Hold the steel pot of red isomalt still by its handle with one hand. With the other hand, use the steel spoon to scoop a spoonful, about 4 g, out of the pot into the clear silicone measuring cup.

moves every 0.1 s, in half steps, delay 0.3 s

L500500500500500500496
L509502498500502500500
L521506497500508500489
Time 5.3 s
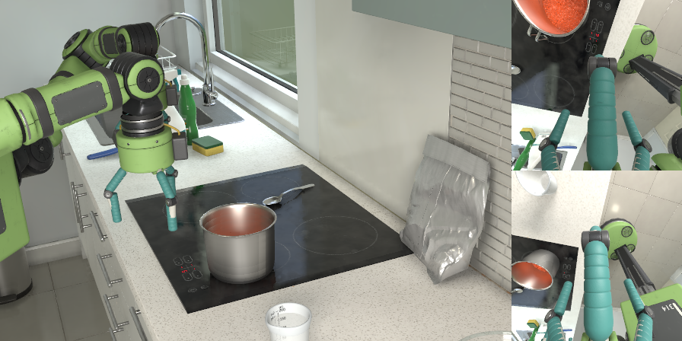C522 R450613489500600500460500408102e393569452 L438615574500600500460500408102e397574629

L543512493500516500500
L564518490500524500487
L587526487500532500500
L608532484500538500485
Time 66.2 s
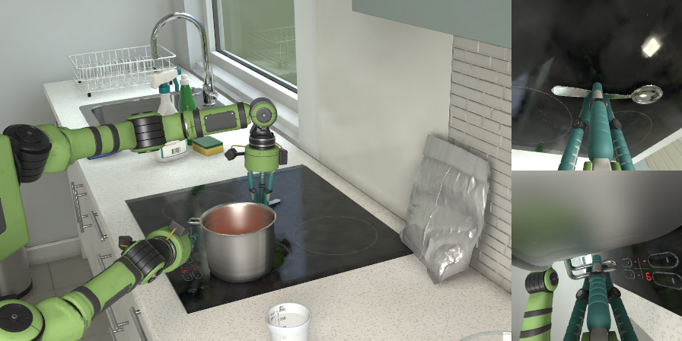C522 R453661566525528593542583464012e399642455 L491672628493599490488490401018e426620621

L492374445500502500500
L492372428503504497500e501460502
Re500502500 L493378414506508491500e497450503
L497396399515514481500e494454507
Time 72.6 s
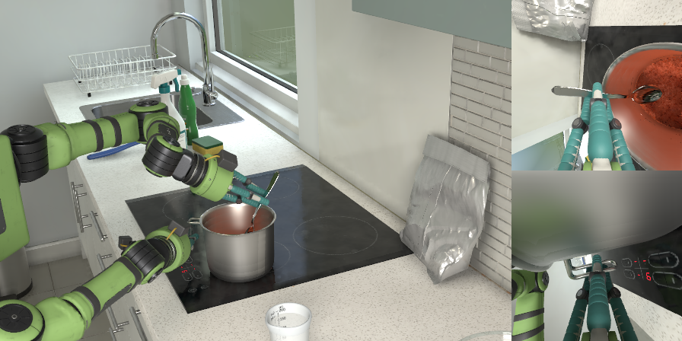C522 R452661566525528593542583464012e399642455 L491643566579555528479567429017e430613617

L481524492484500533500
L476522488483500537500
L470522487483500537500
L470520487485500531500
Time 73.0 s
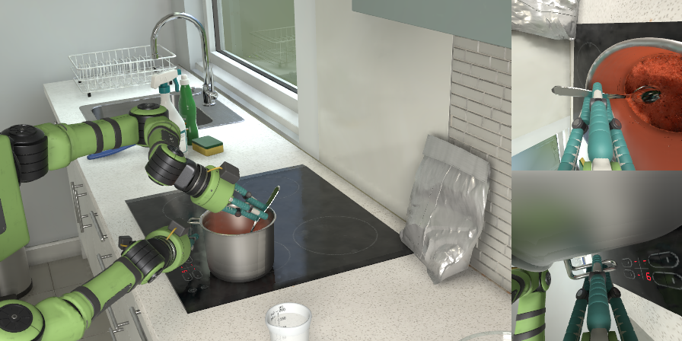C522 R452661566525528593542583464012e399642455 L490649565573563525473562426017e430615618

L474514488487500528500
L489494495486500532500
L503472503483500539500
L519458508476498552500e512474491
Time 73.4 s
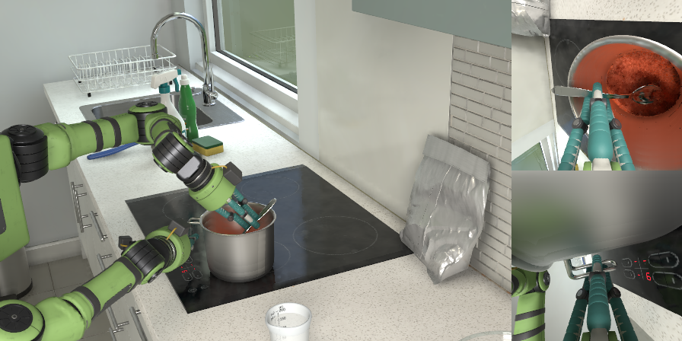C522 R452661566525528593542583464012e399642455 L486653563559578519462548421017e430614618

Re498500500 L526456512470500561500e519472478
L528460511470500561500
L527468508471500555500
L524472510477500548500
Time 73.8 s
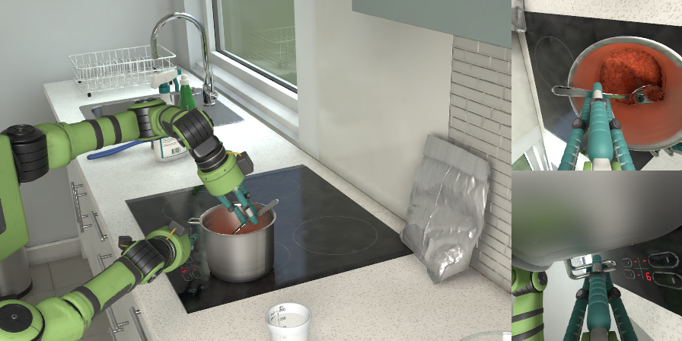C522 R452661566525528593542583464012e399642455 L486649564538592511453529417018e430611617

L524470510480500541500
L524464512484500533500
L524462510488500524500
L517472508492500515500
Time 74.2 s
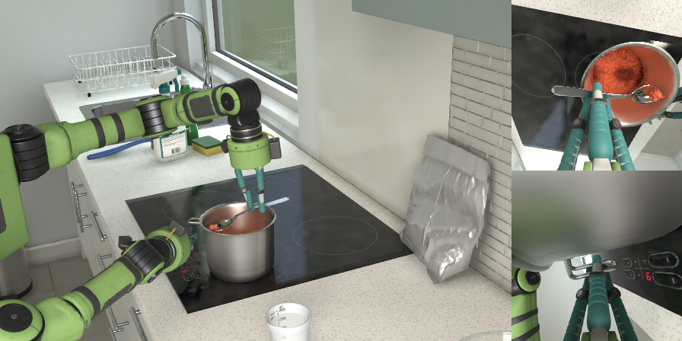C522 R452661566525528593542583464012e399642455 L491644565506600495448499414018e435608611

hold
hold
hold
hold
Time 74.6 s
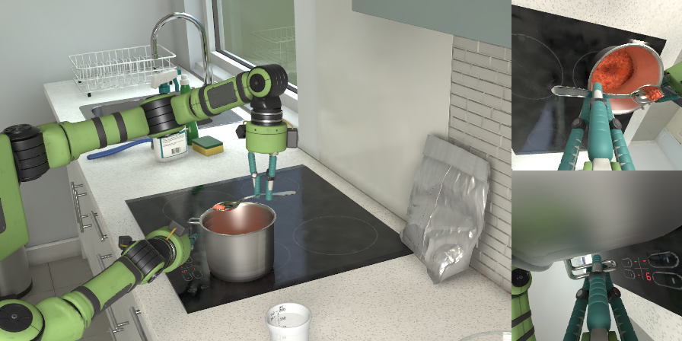C522 R452661566525528593542583464012e399642455 L494638567492599488449486415018e440605604

hold
hold
hold
hold
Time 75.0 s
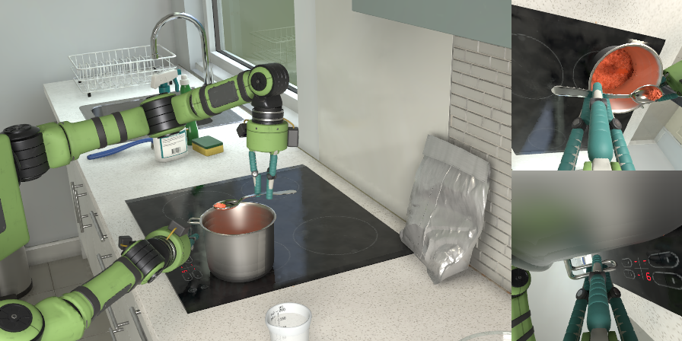C522 R452661566525528593542583464012e399642455 L495638567492599488449486415018e440605603

hold
hold
hold
hold
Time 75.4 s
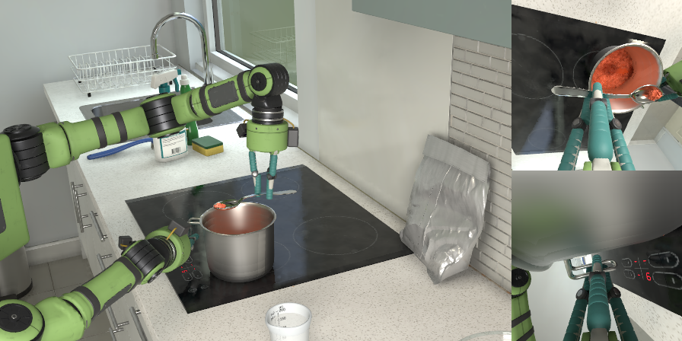C522 R452661566525528593542583464012e399642455 L495638567492599488449486415018e440605603

hold
L500498500
hold
hold
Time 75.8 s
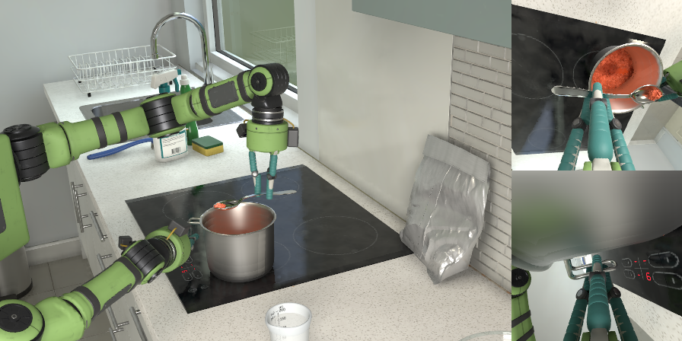C522 R452661566525528593542583464012e399642455 L495638567492599488449486415017e440605603

hold
hold
hold
hold
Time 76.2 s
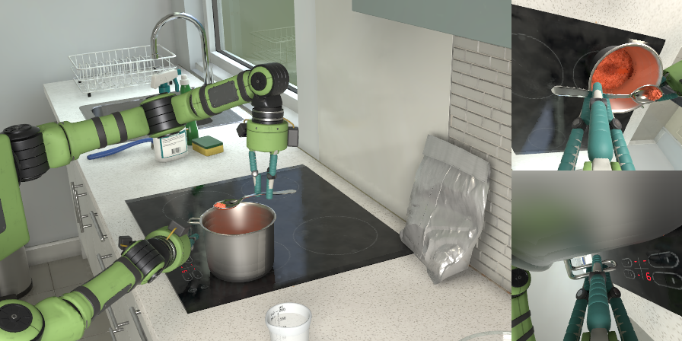C522 R452661566525528593542583464012e399642455 L495638567492599488449486415017e440605603

hold
hold
hold
hold
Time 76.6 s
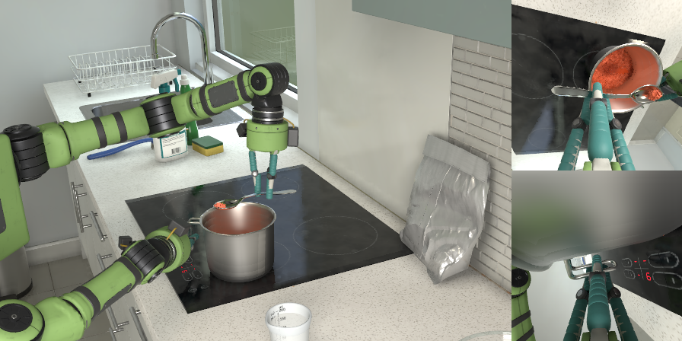C522 R452661566525528593542583464012e399642455 L495638567492599488449486415017e440605603

hold
hold
hold
hold
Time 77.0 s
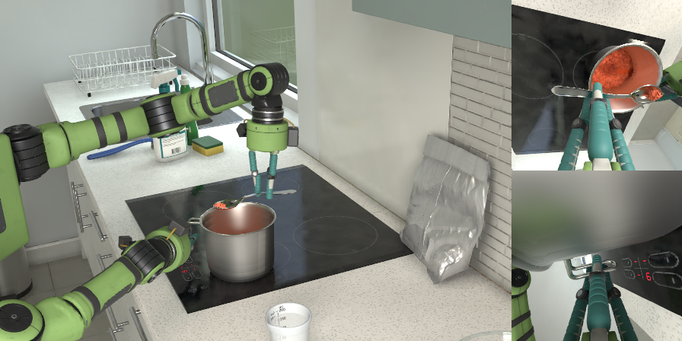C522 R452661566525528593542583464012e399642455 L495638567492599488449486415017e440605603

hold
hold
hold
hold
